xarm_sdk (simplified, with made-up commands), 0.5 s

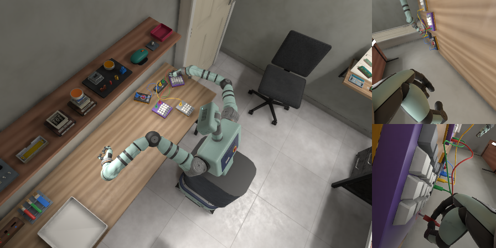R 747 -372 53, 86 -12 -49, 20 97 12, 0, tips 14 30 91, 16 45 92, 5 38 52. L 633 479 212, 85 13 -51, -16 99 -1, 14, tips 14 -21 91, 15 -58 91, 5 -37 62. Base. Camera 77 670 1533, 17 -44 -88, -82 -56 12
right.set_servo_cartesian([746.6, -372.0, 53.3, 166.7, 59.7, 156.9])
right.set_gripper_position(0)
right.move_thumb(14.4, 29.6, 90.5)
right.move_index(16.1, 45.1, 91.6)
right.move_middle(5.3, 38.5, 52.2)
left.set_servo_cartesian([633.1, 479.5, 211.7, -178.4, 59.1, -169.5])
left.set_gripper_position(146)
left.move_thumb(14.4, -20.9, 90.6)
left.move_index(14.6, -58.1, 91.3)
left.move_middle(5.1, -36.5, 62.2)
base.move(0.0, 0.0, 0.0)

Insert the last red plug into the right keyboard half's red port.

right.set_servo_cartesian([741.4, -371.1, 50.2, 166.8, 59.7, 156.9])
right.set_gripper_position(2)
right.move_thumb(15.8, 36.9, 87.2)
right.move_index(16.9, 38.8, 88.1)
right.move_middle(5.3, 38.0, 52.6)
left.set_servo_cartesian([632.9, 479.6, 211.8, -178.5, 59.1, -169.6])
left.set_gripper_position(144)
left.move_thumb(14.4, -20.8, 89.9)
left.move_index(14.6, -58.2, 91.3)
left.move_middle(5.0, -36.5, 62.3)
base.move(0.0, 0.1, 0.0)
